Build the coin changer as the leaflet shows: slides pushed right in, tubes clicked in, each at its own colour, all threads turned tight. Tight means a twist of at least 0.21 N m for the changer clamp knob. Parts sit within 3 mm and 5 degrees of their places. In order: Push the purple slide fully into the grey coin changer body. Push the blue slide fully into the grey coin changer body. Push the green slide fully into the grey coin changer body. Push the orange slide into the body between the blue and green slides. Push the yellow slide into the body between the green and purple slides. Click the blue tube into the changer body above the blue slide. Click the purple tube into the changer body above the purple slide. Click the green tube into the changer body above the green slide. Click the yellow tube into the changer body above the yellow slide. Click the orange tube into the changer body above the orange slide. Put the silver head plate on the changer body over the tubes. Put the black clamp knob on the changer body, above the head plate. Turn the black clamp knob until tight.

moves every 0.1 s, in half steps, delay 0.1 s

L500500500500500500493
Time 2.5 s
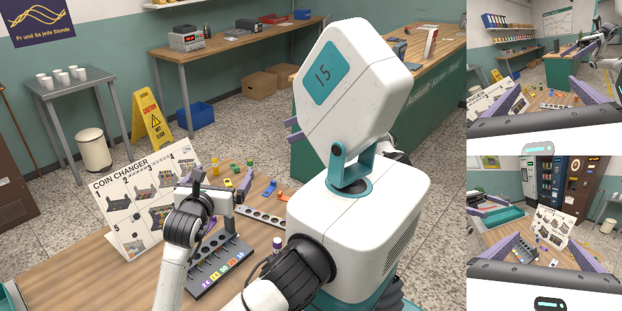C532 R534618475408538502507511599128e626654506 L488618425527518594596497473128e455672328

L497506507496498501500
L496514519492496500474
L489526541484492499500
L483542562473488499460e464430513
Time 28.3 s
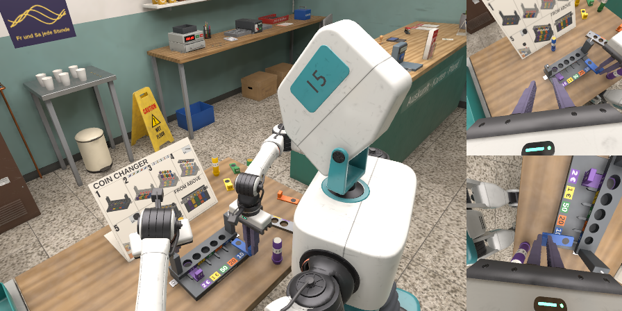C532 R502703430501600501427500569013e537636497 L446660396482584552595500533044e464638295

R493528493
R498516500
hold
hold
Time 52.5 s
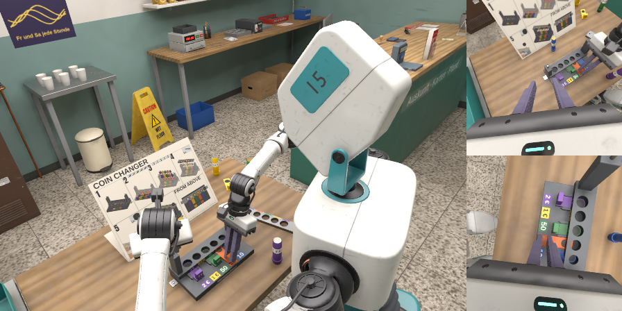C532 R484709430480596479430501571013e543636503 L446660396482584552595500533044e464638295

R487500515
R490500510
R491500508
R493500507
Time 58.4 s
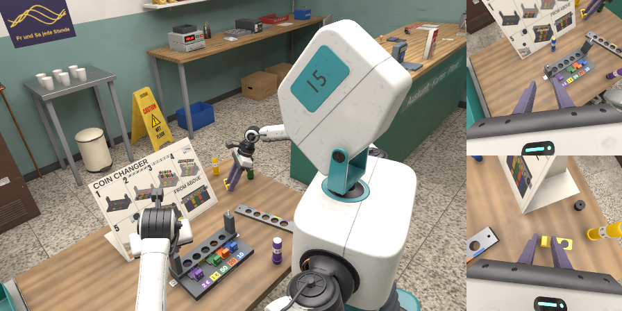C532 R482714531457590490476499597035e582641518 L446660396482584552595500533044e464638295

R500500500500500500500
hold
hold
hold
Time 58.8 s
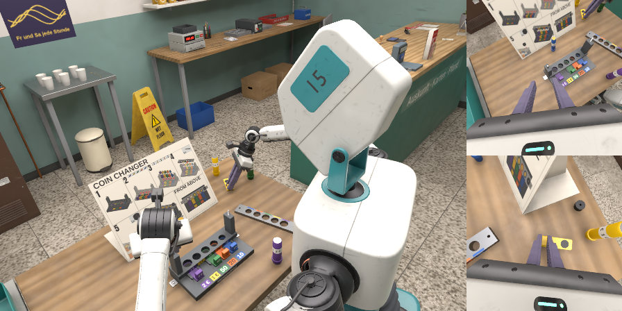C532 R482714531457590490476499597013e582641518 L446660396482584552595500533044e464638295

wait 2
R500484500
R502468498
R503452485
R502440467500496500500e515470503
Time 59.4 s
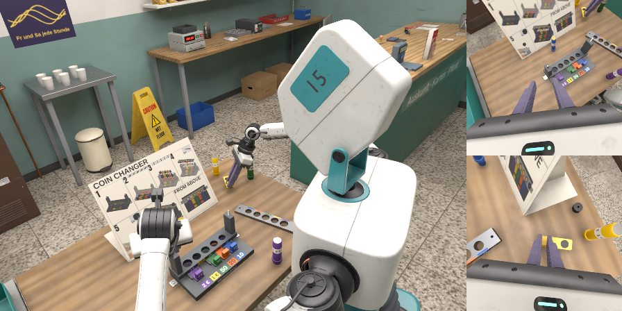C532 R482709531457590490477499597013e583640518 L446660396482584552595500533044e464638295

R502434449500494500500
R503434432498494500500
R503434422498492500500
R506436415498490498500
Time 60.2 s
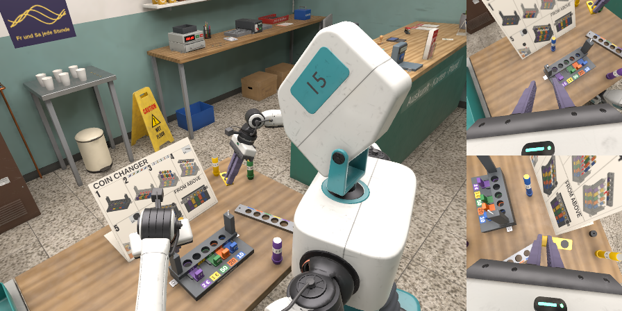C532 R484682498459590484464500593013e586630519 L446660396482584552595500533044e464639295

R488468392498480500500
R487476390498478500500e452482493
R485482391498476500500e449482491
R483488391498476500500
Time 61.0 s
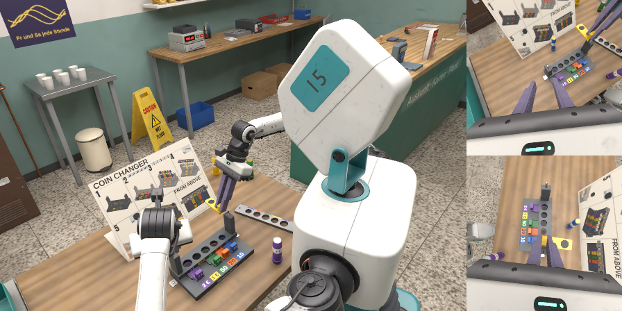C532 R478675449467590471435501576013e563624513 L446660396482584552595500533044e465638295

R493534398500488502500e439504471
R498546403498492500500e441508467
R501558410e447512467
R503566420500500502500e449520465
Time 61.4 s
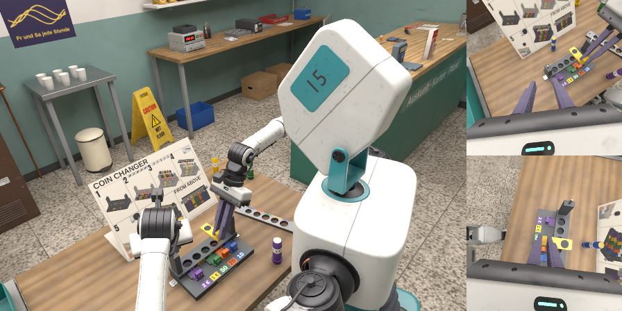C532 R477684426469590468429500570013e548625506 L446660396482584552595500533044e464638295

R505566430
R504562438500502502500
R503560451
R503554463500502500500
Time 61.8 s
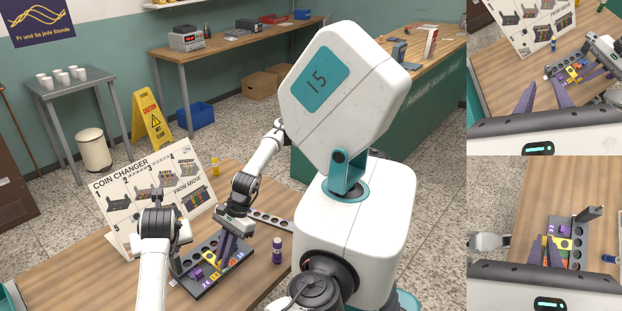C532 R478698411468590470430499571013e538630498 L446660396482584552595500533044e464638295

R502544479
R500532492
R500516500
hold
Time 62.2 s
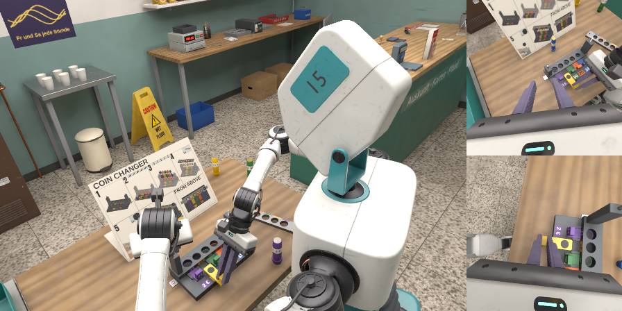C532 R479707407468590470430499572013e534636494 L446660396482584552595500533044e464638295

R500500500
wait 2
R497504505
R492510512
R483510519500500502500
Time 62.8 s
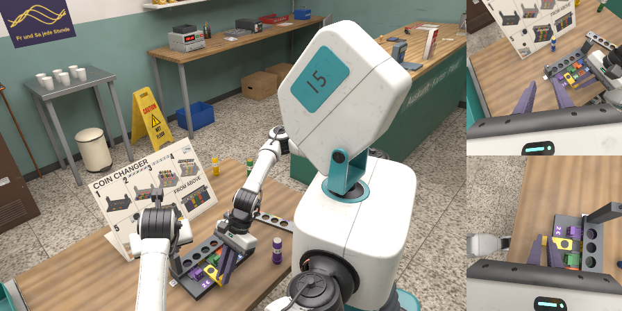C532 R478708408468590470430499571013e534637494 L446660396482584552595500533044e464638295

R476504525
R475502527
R473500528
R475502527
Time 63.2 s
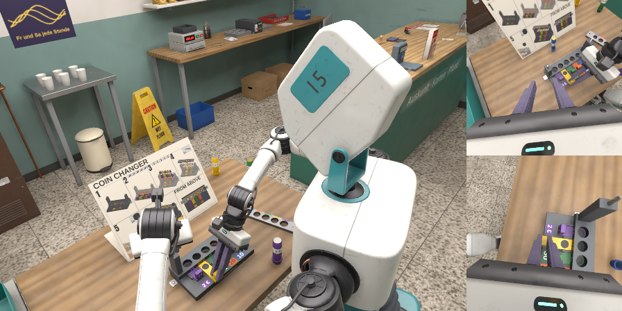C532 R473709413467590470430499571013e535638496 L446660396482584552595500533044e464638295

R476502525
R480502522
R485502517
R488502512
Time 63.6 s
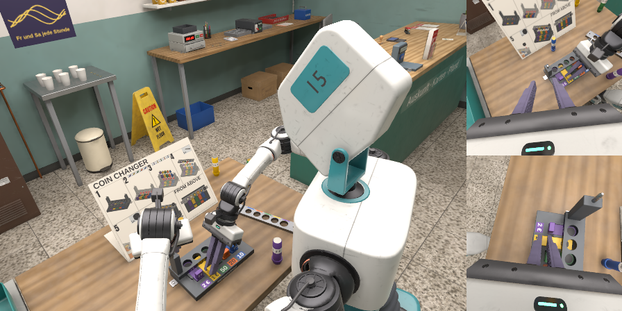C532 R468709418467590470430499571013e536638497 L446660396482584552595500533044e464638295

R490502510
R492502510
R493502507
hold
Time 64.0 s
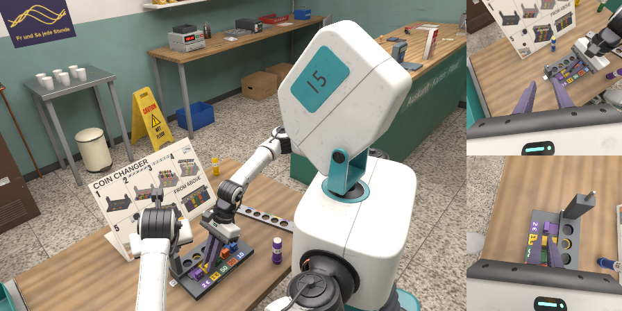C532 R466709421467590470430499571013e537638497 L446660396482584552595500533044e464638295

hold
hold
R498502500500500500510
hold
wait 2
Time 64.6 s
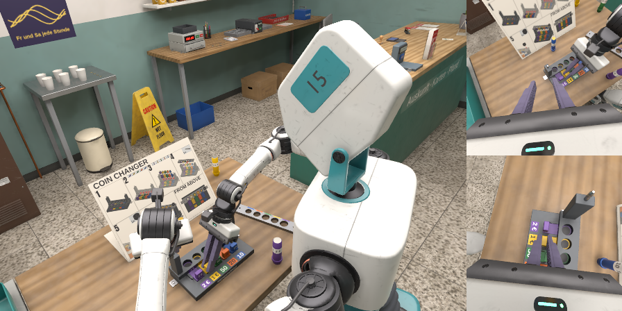C532 R466709421468590470430499571013e537638497 L446660396482584552595500533044e464638295

R502496498
R502484498e498486498
R498472502500502500503e500476502
R495456517500502502500
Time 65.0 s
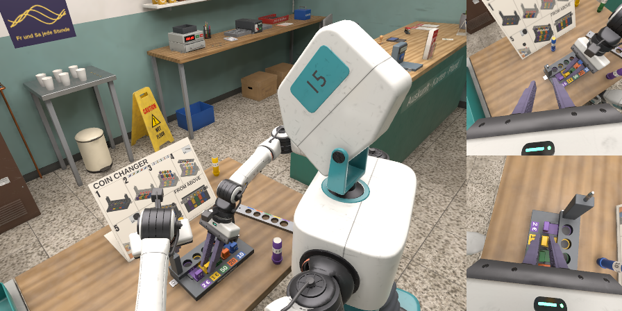C532 R466708421468590470430499571023e537637497 L446660396482584552595500533044e464638295

R489446537499502504508
R481446561497504507500
R475454582495508507510
R469458593494516509500
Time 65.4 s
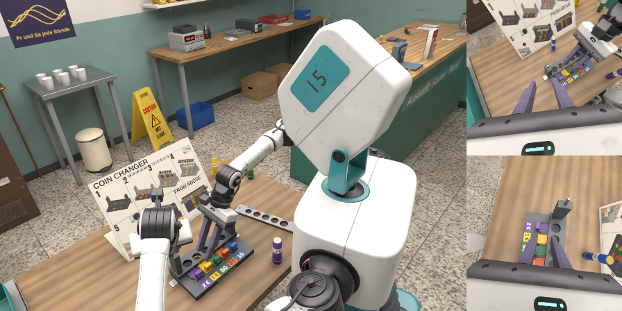C532 R463697428464588470432497573034e541632501 L446660396482584552595500533044e465638295

R468462598492524510508
R466464598490530510500
R465468596490534510500
R463484584491532508500
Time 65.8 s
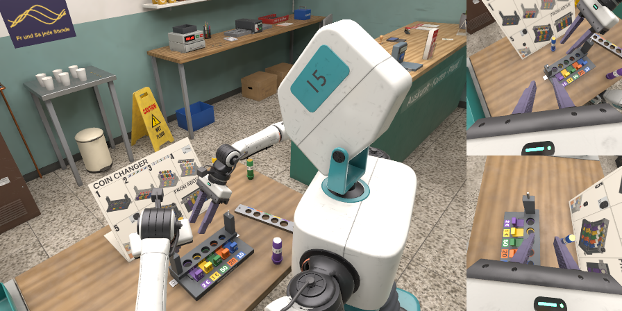C532 R456688450453583471445498584052e552632509 L446660396482584552595500533044e465638295

R462504566497526505500
R468516533498514502500
R478522504500504502500
hold
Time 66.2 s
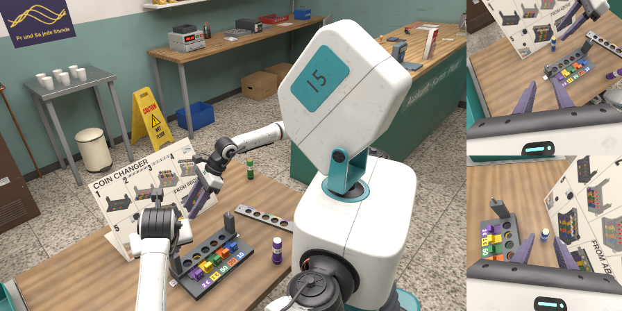C532 R448688464445580477462500592052e554633510 L446660396482584552595500533044e465638295

R498504498
hold
hold
R496508499
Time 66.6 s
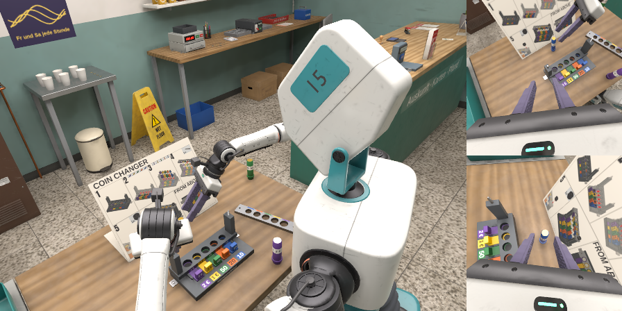C532 R447689463444580478462500593052e553634509 L446660396482584552595500533044e464638295

R489516496500496500500
R482524493500494500500
R480528492500492500500
R480530492500492500500
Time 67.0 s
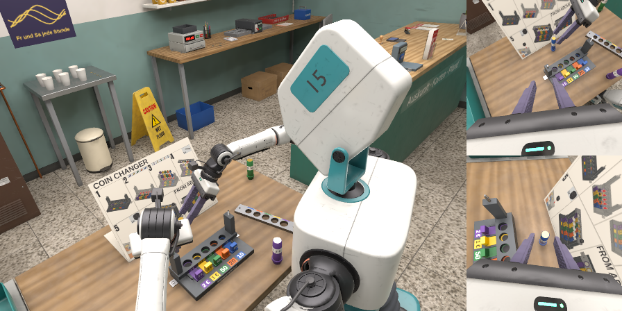C532 R444694462445580476459500591052e551636508 L446660396482584552595500533044e464638295

R480528494500492500500e481512487
R483524495500494500500e484508489
R487520494500496500500
hold
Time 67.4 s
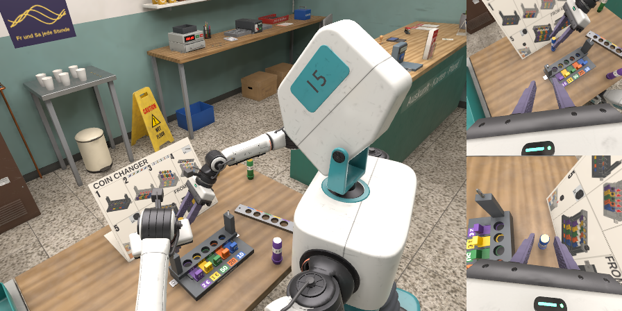C532 R440700461447580473454500589052e547639505 L446660396482584552595500533044e464638295

R498502500500498500500
R500500502500498500460
R500500500500500500460
R500498500500502500460
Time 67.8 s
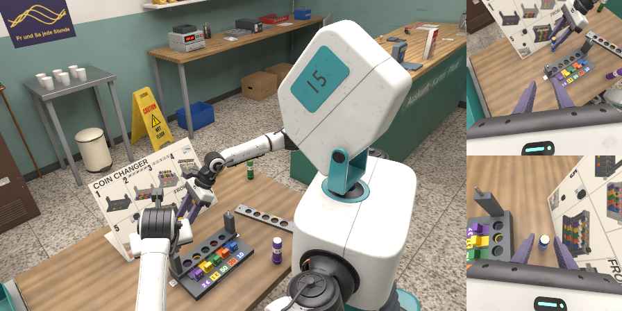C532 R440700460448580472453500588052e546640504 L446660396482584552595500533044e464638295

R500498500
hold
R500500500500498500465
hold
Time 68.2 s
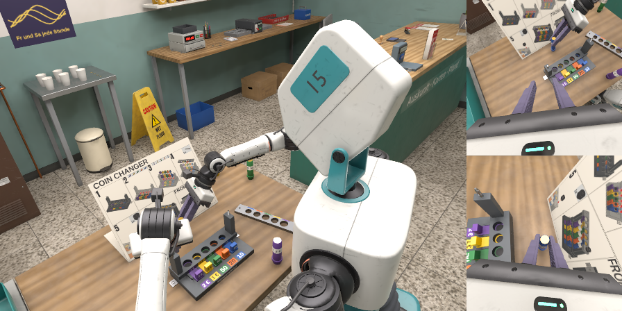C532 R440700460447580472453500588023e546640504 L446660396482584552595500533044e464638295

hold
hold
hold
R500486500
R504470499
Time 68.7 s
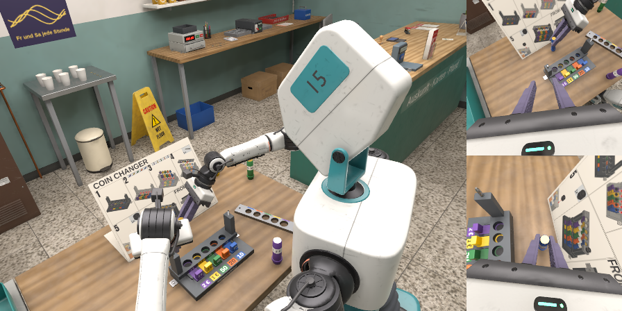C532 R440700460448580472453500588023e546640504 L446660396482584552595500533044e464638295

R517450493498492500500
R538442485498482500500
R566448475498474502500
R592462470498472502500
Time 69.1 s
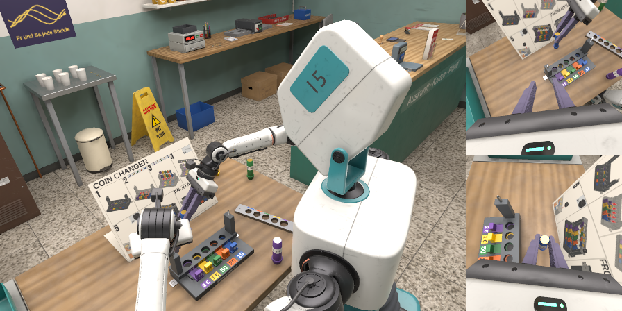C532 R446689458450580467445501584023e548636506 L446660396482584552595500533044e464638295

R602470470500476500500
R602476470500480500500
R591490474500486500500e559492521
R574504482500492498500e548490515
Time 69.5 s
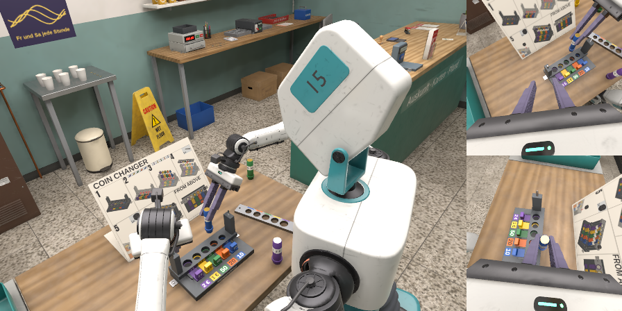C532 R468684452455579459432500573023e563635514 L446660396483584552595500533044e464638295

R543516490e523502506
R515524495
R502516500
hold
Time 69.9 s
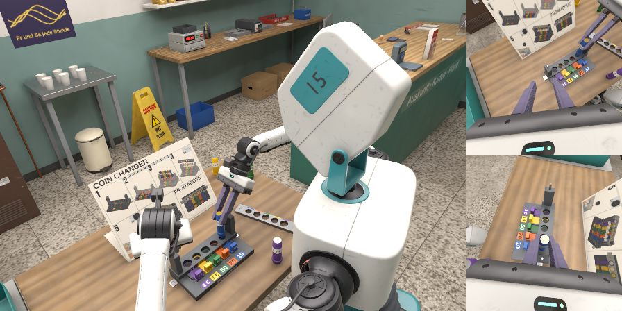C532 R476687450457580458430500572023e570635516 L446660396482584552595500533044e464639295

R500500500
hold
hold
R500502500502500500500
R500504500
